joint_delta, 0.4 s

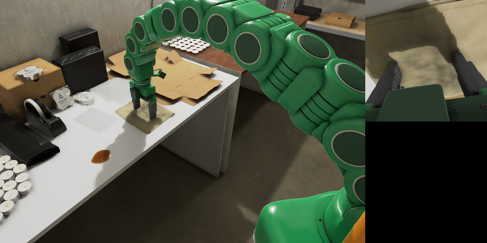R joints -38 23 1 12 -1 21 -95, 683 456 764, 0 0 -100, 76 65 0, 84. Camera -197 413 1398, 78 -9 -62, -12 -99 1

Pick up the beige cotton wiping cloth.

R502497501507502497497480
